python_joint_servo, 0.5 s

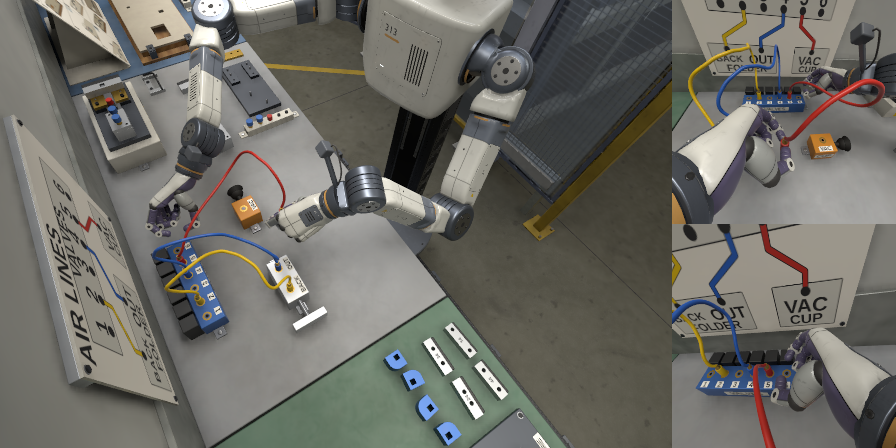R joints 85 36 -100 80 -143 37 -57, 758 -127 98, 38 60 -70, 86 -52 2, 14, tips 17 26 107, 17 67 108, 7 43 74, -10 41 66, -22 40 58. L joints 37 12 -21 106 43 -83 44, 581 21 138, -8 -64 -76, -99 12 0, 3, tips 18 -34 107, 19 -57 109, 7 -45 62, -10 -43 56, -22 -42 51. Torso joints 671. Base. Camera 854 380 842, -41 -31 -86, -65 76 4
right.servo_j([1.488, 0.622, -1.740, 1.405, -2.487, 0.641, -1.000])
right.gripper.move(0.014)
right.move_thumb(0.017, 0.026, 0.107)
right.move_index(0.017, 0.067, 0.108)
right.move_middle(0.007, 0.043, 0.074)
right.move_ring(-0.010, 0.041, 0.066)
right.move_little(-0.022, 0.040, 0.058)
left.servo_j([0.645, 0.218, -0.358, 1.849, 0.750, -1.444, 0.770])
left.gripper.move(0.003)
left.move_thumb(0.018, -0.034, 0.107)
left.move_index(0.019, -0.057, 0.109)
left.move_middle(0.007, -0.045, 0.062)
left.move_ring(-0.010, -0.043, 0.056)
left.move_little(-0.022, -0.042, 0.051)
torso.move(0.671)
base.move(0.000, 0.000, 0.000)

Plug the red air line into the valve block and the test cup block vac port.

right.servo_j([1.706, 0.770, -2.001, 1.500, -1.831, 0.318, -1.707])
right.gripper.move(0.015)
right.move_middle(0.007, 0.043, 0.073)
right.move_ring(-0.010, 0.040, 0.065)
right.move_little(-0.021, 0.039, 0.060)
left.servo_j([0.725, 0.197, -0.541, 1.893, 0.495, -1.453, 1.148])
left.gripper.move(0.000)
left.move_thumb(0.019, -0.056, 0.092)
left.move_index(0.024, -0.034, 0.090)
torso.move(0.669)
